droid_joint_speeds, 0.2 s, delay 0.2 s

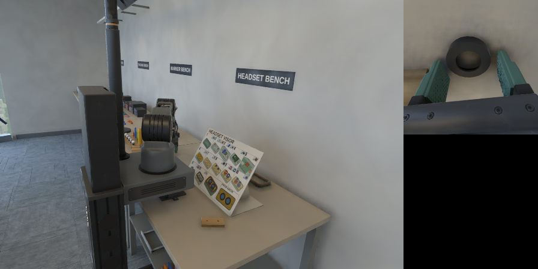R joints -61 79 47 0 54 -20, 350 535 19, 0 0 -100, 99 -15 0, 68. Torso joints 585. Base. Camera -266 -870 610, 50 82 -29, 86 -51 5

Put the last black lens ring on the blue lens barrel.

[0.00, 0.00, 0.00, 0.00, 0.00, 0.00, 0.51, 0.000, 0.000, 0.000, 0.00]
